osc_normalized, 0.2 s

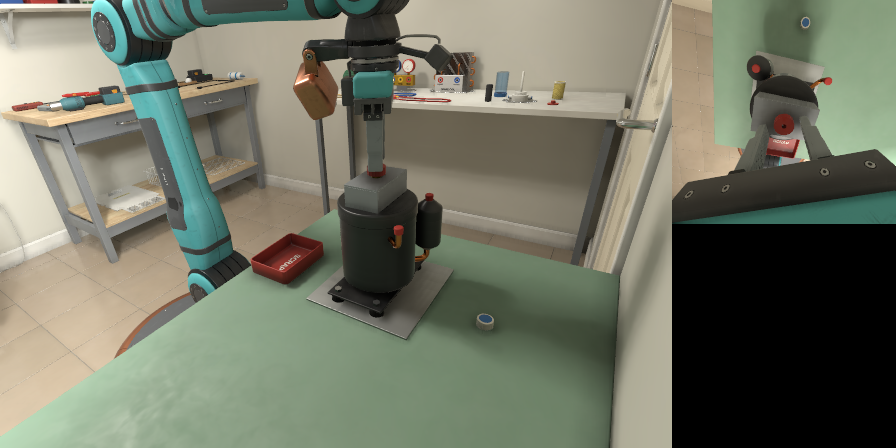R 493 -163 232, 0 0 -100, 7 -100 0, 44. Camera 572 -703 407, -24 86 -46, 97 23 -7

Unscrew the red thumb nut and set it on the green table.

[0.001, 0.000, -0.043, 0.000, 0.000, 0.000, 0.20]
